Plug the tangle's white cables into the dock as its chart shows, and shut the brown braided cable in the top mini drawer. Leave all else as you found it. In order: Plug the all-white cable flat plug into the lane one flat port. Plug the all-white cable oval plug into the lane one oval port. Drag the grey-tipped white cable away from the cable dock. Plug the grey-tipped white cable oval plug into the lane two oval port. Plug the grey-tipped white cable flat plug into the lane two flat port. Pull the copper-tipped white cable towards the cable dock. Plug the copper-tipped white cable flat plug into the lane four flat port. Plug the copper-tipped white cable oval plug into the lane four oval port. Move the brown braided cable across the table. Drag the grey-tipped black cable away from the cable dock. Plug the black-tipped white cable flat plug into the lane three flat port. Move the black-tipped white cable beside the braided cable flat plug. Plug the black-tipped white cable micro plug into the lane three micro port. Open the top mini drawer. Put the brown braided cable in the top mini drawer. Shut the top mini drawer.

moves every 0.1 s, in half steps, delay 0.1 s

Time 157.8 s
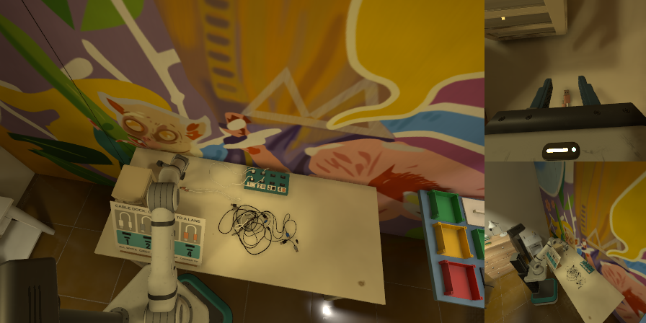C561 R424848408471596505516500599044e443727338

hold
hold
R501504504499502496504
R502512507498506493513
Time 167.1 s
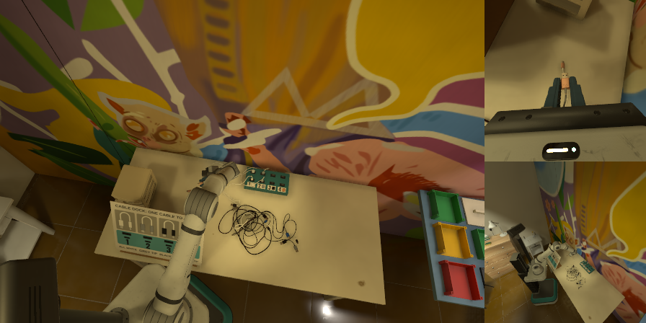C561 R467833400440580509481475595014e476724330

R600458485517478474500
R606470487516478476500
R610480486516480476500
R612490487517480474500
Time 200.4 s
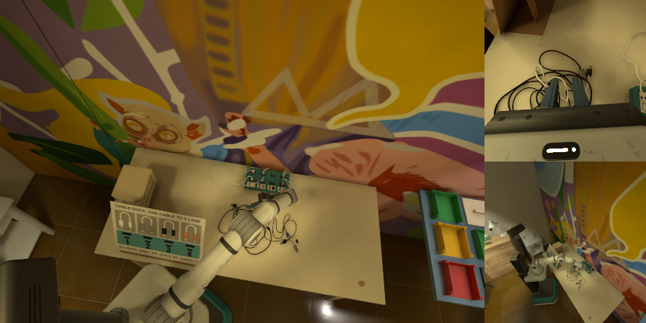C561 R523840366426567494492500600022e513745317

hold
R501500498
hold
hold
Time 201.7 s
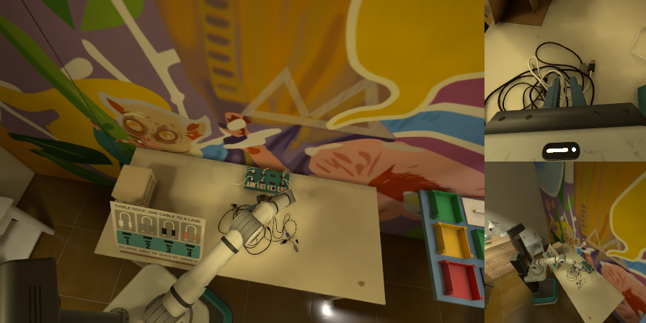C561 R523848367426567493490500600016e514752319

hold
hold
R498500499500500500484
hold
R500498500
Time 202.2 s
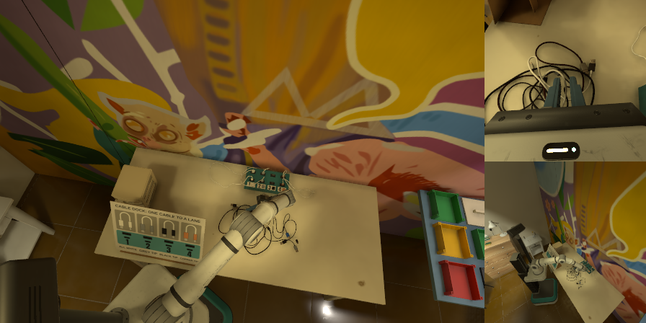C561 R523849367426567493490500600010e514752319

hold
hold
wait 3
R494500500
R483500501
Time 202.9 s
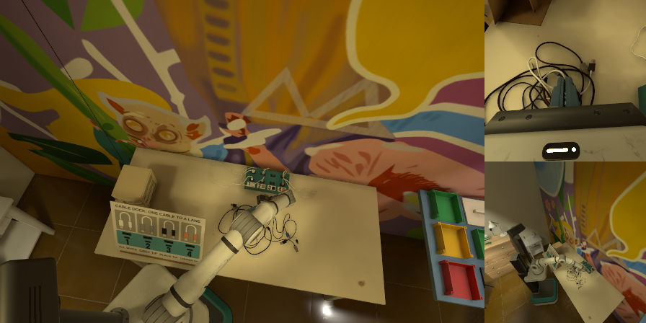C561 R523849367426567493490500600002e514752319

R470500501501502503500
R460500499
R451500501499504502500
R443500500499504504500
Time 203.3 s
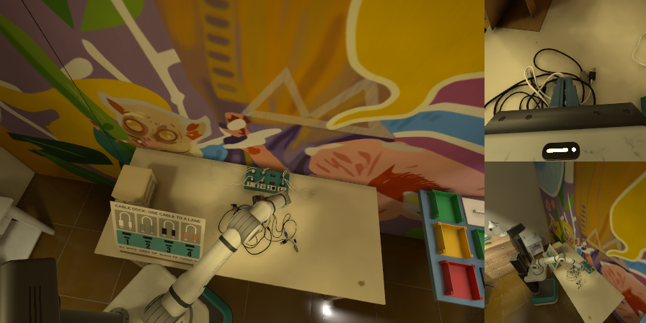C561 R516849367425566494492500600002e512748320

R441502499501504504500
R439504499501504504500
R439504499499504504500
R442506497499504502500
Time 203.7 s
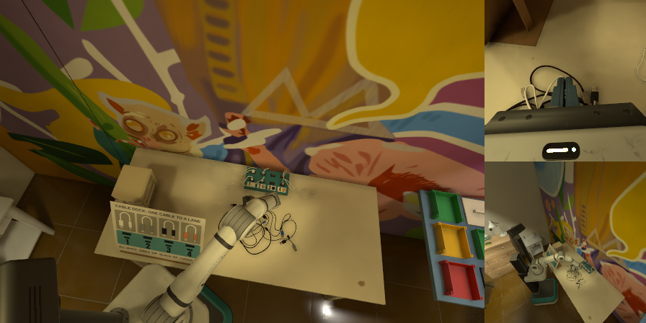C561 R503850366423564496495500600002e507743322

R442508496499504502500
R442506496501504504500
R449506496
R457506496499502502500
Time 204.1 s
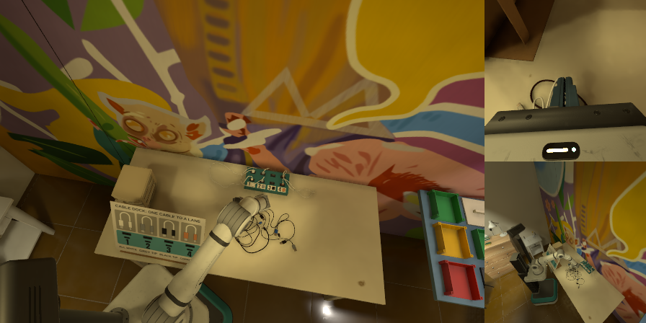C561 R490851366422562498498500600002e502739323

R469504498499502502500
R479502499
R490500499500502500500
hold
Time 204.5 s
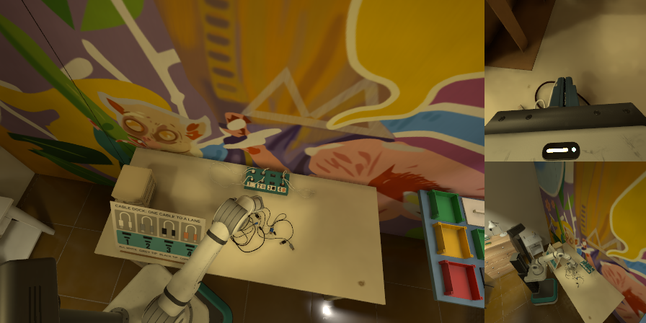C561 R484852365421562499498500600002e500738325

hold
hold
R506506500500500500514
R511510499
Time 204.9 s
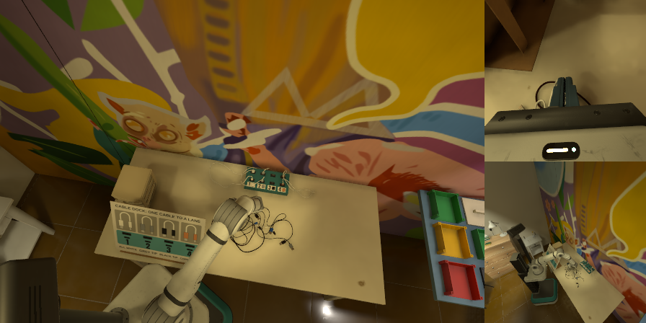C561 R484852365421562499499500600002e500738325

R508508501
hold
R500500500
hold
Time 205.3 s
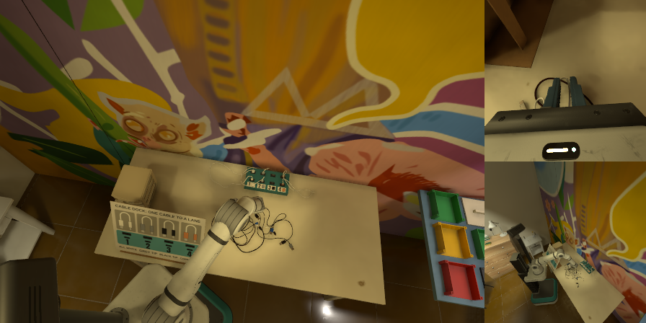C561 R485854365421562499499500600016e501739325

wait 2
R498490499
R498478499
R500464500
R506456500500502500506
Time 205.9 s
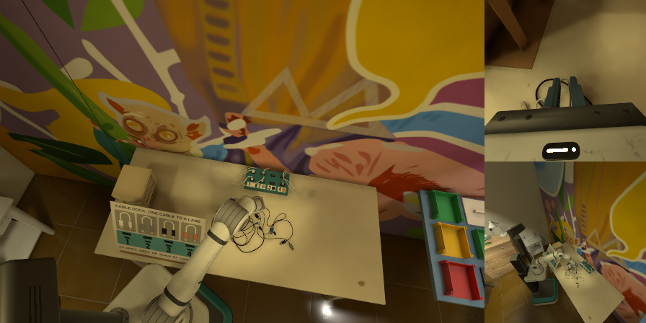C561 R485852365421562499499500600016e500737324

R525458500499504496500
R546466501500506494513
R565478503501510492500
R577486503499512491508
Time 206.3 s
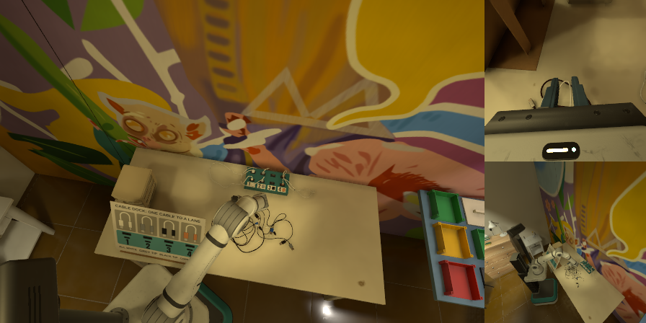C561 R491843365423564502502500600025e500731320

R577490503499512491500
R569492502499510491500
R551494500501508492500
R532496500500504494500
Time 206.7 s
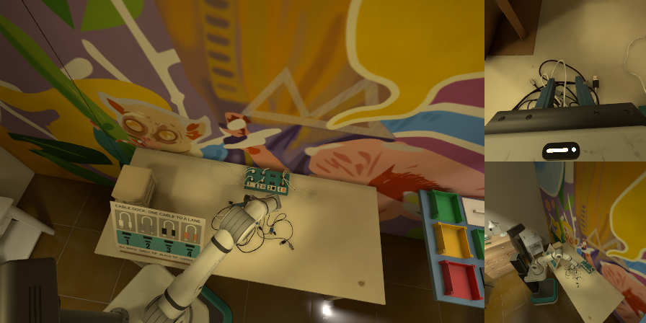C561 R507841366428569508511500599033e506731316

R515498501499502497500
R504498501500500500503
hold
hold
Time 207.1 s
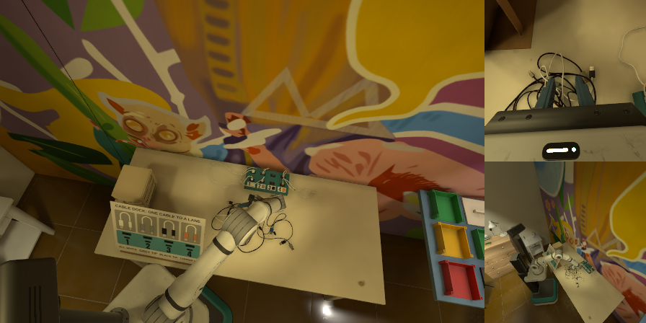C561 R511840366430571509513500599033e507731315

R498500499
hold
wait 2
R492506497499502497497
R484516497498502493488
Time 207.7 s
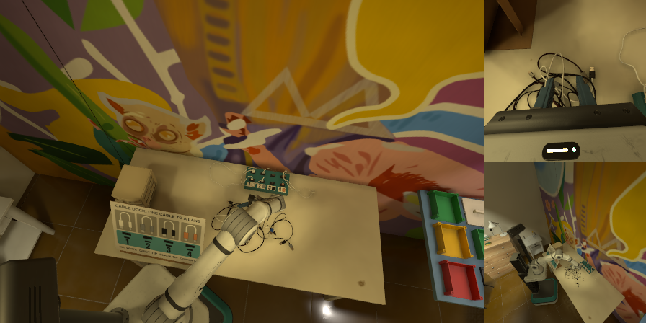C561 R511840366430571509513500599036e507731315

R474530496498502487500
R466542493497502482489
R468550494498502480500
R479556495498504480496
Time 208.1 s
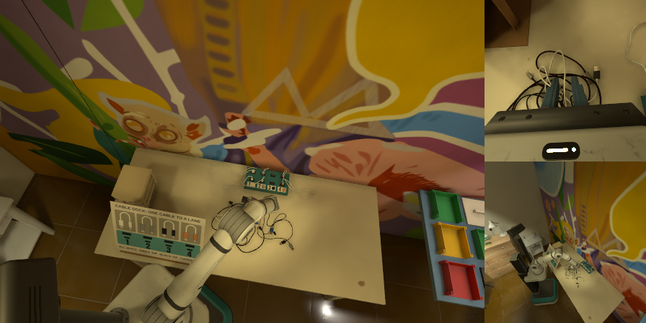C561 R506846365436576509514500599017e503729316

R491554497497504484500
R499546497497502491500
R503532499499500496500
R500518500
